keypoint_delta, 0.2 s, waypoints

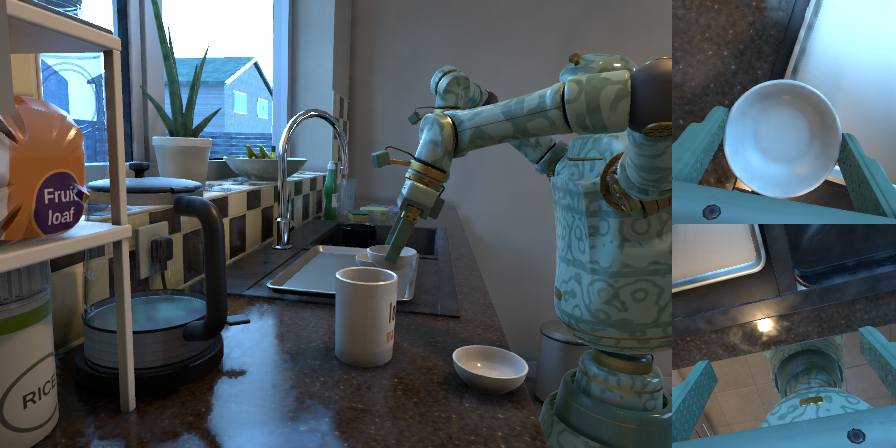R 269 48 1132, 0 100 0, 21 0 98, 110. L 101 165 770, -37 93 2, 9 1 100, 83. Camera 267, 0 16 99, 100 -3 0

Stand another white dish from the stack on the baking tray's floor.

R500500500500500500500500500 L471501538510499500490500523
